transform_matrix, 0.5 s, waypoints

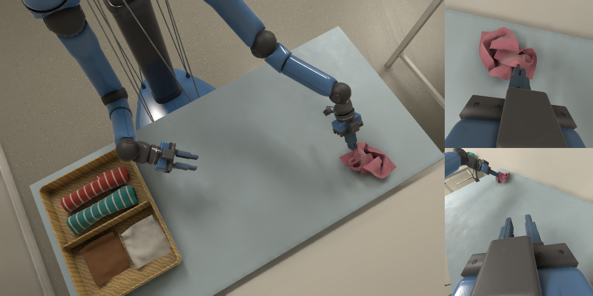R 583 -82 198, 54 76 -37, 82 -58 0, 28. L 786 473 83, 71 -1 -70, -1 -100 0, 2. Base. Camera 932 -107 1318, -29 12 -95, 49 87 -4
right matrix: 0.213 0.817 0.535 0.583 0.305 -0.576 0.758 -0.082 0.928 0.002 -0.373 0.198; gripper: 0.028
left matrix: 0.703 -0.009 0.711 0.786 -0.006 -1.000 -0.006 0.473 0.711 -0.001 -0.703 0.083; gripper: 0.002
base: 0.000 0.000 0.000

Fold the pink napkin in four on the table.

right matrix: 0.213 0.817 0.535 0.584 0.305 -0.576 0.758 -0.082 0.928 0.002 -0.372 0.232
left matrix: 0.702 -0.009 0.712 0.787 -0.007 -1.000 -0.005 0.473 0.712 -0.001 -0.703 0.118; gripper: 0.000
